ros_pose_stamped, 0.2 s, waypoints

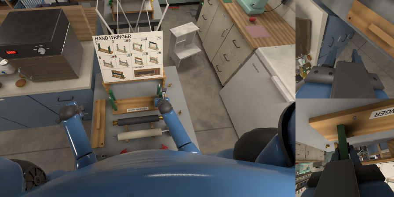R 538 -141 92, 71 1 -71, -1 100 0, 31. L 488 384 154, 51 21 -83, -78 -29 -55, 49. Base. Head -7 62. Camera 94 -8 930, 47 -6 -88, -12 -99 0
right_pose: {position: {x: 0.5376, y: -0.1414, z: 0.0920}, orientation: {x: -0.003, y: 0.924, z: 0.003, w: 0.382}}
right_gripper: {position: 0.0314}
left_pose: {position: {x: 0.4885, y: 0.3842, z: 0.1535}, orientation: {x: -0.789, y: 0.543, z: -0.156, w: 0.242}}
left_gripper: {position: 0.0493}
base: {forward: 0.0000, left: 0.0000, turn_left: 0.000}
head: {pan: -0.120, tilt: 1.077}

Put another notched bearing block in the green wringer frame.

right_pose: {position: {x: 0.5377, y: -0.1414, z: 0.0737}, orientation: {x: -0.003, y: 0.924, z: 0.003, w: 0.382}}
right_gripper: {position: 0.0255}
left_pose: {position: {x: 0.4888, y: 0.3842, z: 0.1534}, orientation: {x: -0.789, y: 0.543, z: -0.156, w: 0.242}}
base: {forward: -0.0002, left: -0.0001, turn_left: 0.000}
